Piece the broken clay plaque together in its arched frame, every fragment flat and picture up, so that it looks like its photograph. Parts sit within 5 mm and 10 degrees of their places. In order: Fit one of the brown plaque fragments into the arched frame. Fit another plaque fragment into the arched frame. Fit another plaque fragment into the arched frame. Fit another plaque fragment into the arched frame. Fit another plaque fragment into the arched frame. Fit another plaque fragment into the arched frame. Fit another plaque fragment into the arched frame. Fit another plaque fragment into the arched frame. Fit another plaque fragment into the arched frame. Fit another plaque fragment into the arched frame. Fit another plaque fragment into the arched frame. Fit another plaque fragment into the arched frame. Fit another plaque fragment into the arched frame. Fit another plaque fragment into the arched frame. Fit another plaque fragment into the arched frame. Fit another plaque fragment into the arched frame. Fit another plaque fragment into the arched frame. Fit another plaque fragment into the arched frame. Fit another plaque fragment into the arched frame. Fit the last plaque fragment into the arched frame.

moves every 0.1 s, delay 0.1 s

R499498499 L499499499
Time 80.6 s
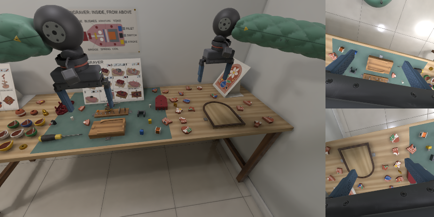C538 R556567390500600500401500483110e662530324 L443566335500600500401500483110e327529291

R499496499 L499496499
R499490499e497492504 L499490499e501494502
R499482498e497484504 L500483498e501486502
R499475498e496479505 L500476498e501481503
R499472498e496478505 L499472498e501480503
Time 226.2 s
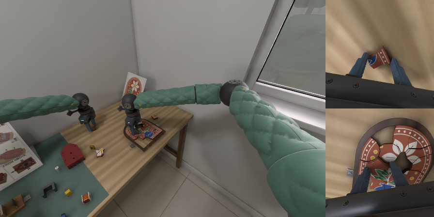C538 R457657397500600500522500598046e578574372 L383664409500600500496500600052e333560301

R501505499
R501504499
R501502499
hold
R501499499500500500510
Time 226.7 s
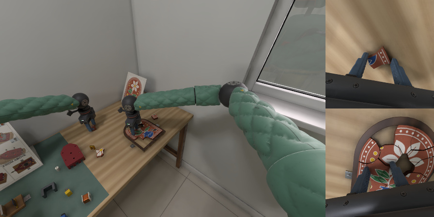C538 R457660397500600500521500598046e578576372 L383664409500600500496500600052e333560301

R501499500500500500506
hold
hold
R501499499
hold
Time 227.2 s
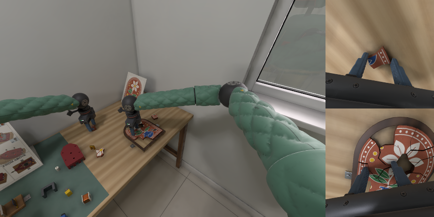C538 R457660397500600500521500598052e578576372 L383664409500600500496500600052e333560301

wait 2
R501491499 L501490499
R501483498 L501480499
R502477494 L502469499500501500500
R503477487501500500531 L505465497500504500500
R506484474501501500500 L513470495500510500500
R508493459 L521479493500517500500
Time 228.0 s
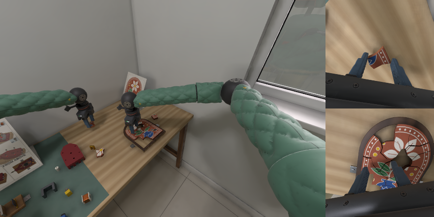C538 R457652395500600500522500598053e580572372 L383654409500600500498500600052e332556299

R511499447499502500500 L530488492500526500500
R512499441499502500500e508504498 L536495490500532500500e511500515
R512499437500502500500e507505498 L540498488500535500500
R512498438500502500500e505506498 L540498487500534500500
R513499437499503500500e503508498 L540498487500534500500
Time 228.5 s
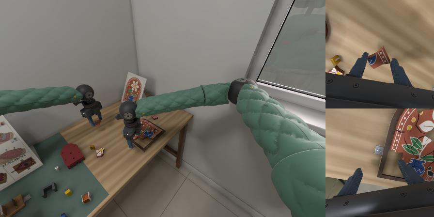C538 R462651368500600501524499597083e586572371 L399648405500600500544500590052e334553302

R512499437 L540498488500535500500
R512499438500502500500 L540499488500535500500
R512499438500502500500 L541499487500535500500
R511499444e494509500 L540498488500535500500e516502520
R509500453499501499500 L539498488500534500500e517502519
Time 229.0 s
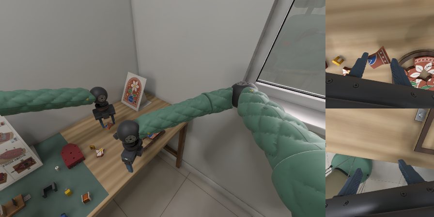C538 R468651336499600501529499596083e587576371 L419648398500600500589500546052e339553308

R507499468e494503501 L540498488500535500500e519502520
R504499483499501500500e499507499 L540499487500535500500e519503520
L541499487500536500500e519504519
L540497488500534500500e520503519
L540498488500535500500e522503520
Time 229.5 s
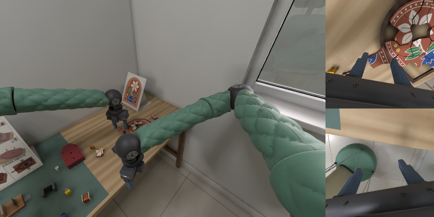C538 R470651322500600500530500595083e584579371 L439649392500600500599500484052e346553317

L540499487500535500500e523503520
L540498488500534500500
L540498488500535500500
L540499487500535500500
L539499487500534500500
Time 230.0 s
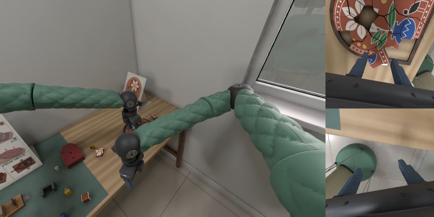C538 R470650322500600500530500595083e584578371 L460647387500600500570500428052e357551326

L536502489500531500500e527504519
L532506490500528499500
L522511493500519499500
L512516495500511500500
L505513498
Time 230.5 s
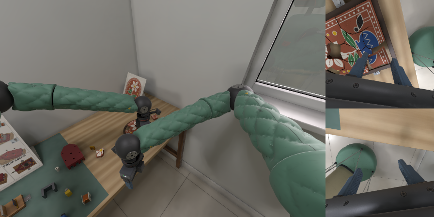C538 R470652322500600500530500595083e583579371 L476652381500600500524500403052e367554334

L502509499
L500504499
hold
hold
hold
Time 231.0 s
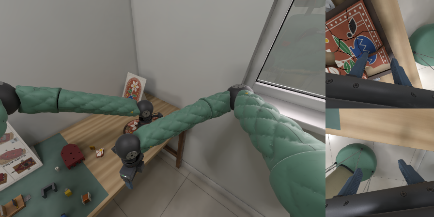C538 R470651322500600500530500595083e584579371 L478657381500600500521500402052e369557335

hold
hold
L500499499500501500500
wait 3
L500498499501498499500
L500498499501497498500
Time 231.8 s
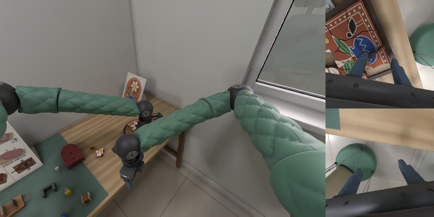C538 R470651322500600500530500595083e584579371 L477657381500600500520500402052e369557334

L499499499501497497500
L499499499501497497500
hold
hold
hold
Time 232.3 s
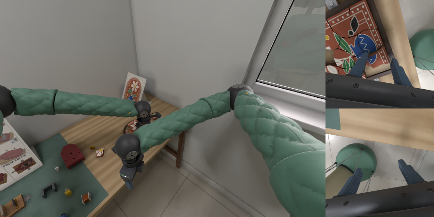C538 R470651322500600500530500595083e584579371 L477657381504600501525500403052e366558333

hold
hold
L501499499
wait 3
L501500500
L501502500500499500500
L500505499
L500507499
L500505499
